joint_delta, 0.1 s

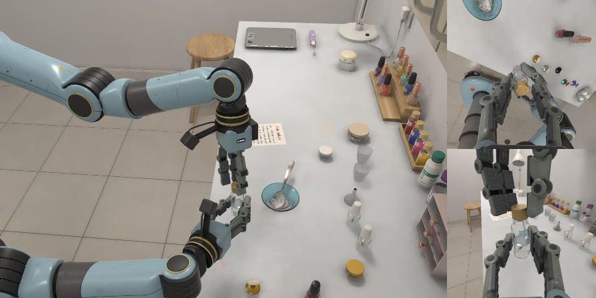R joints 43 -9 54 71 -63 94, 680 56 167, 38 91 -16, 92 -38 9, 26. L joints 72 -13 42 7 -105 44, 673 57 226, 6 -22 -97, 49 -84 22, 37. Torso joints 409. Camera 716 -516 856, -9 73 -68, 99 10 -2

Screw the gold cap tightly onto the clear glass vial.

R500500500500500500474 L504493492481501778500
